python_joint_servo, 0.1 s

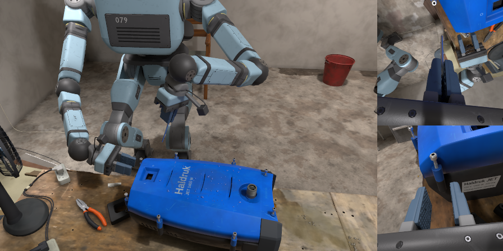R joints 44 1 -44 52 -78 55 -82, 705 94 113, 6 96 -27, 100 -6 -1, 30. L joints 59 34 -48 89 -102 101 -83, 655 222 286, -5 -31 -95, 80 -58 15, 3. Torso joints 152. Camera 1342 374 742, -81 -10 -57, -12 99 -1
right.servo_j([0.769, 0.016, -0.761, 0.915, -1.366, 0.956, -1.423])
right.gripper.move(0.030)
left.servo_j([1.038, 0.589, -0.839, 1.547, -1.775, 1.760, -1.441])
left.gripper.move(0.003)
torso.move(0.152)

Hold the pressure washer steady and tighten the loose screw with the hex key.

right.servo_j([0.783, -0.026, -0.765, 0.854, -1.369, 0.942, -1.451])
left.servo_j([1.081, 0.589, -0.897, 1.528, -1.812, 1.775, -1.140])
left.gripper.move(0.000)
